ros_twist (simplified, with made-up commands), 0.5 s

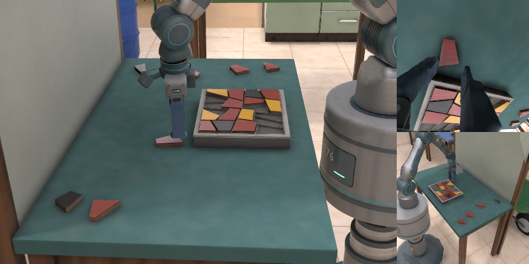R 536 -121 47, -7 -20 -98, -27 -94 21, 51. Base. Camera 869 1006 604, -29 -85 -45, -94 33 -2

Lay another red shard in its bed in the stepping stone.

twist: {linear: {x: 0.001, y: 0.001, z: -0.014}, angular: {x: 0.00, y: 0.00, z: 0.00}}
gripper: {position: 0.051}
cmd_vel: {linear: {x: 0.000, y: 0.000}, angular: {z: 0.000}}
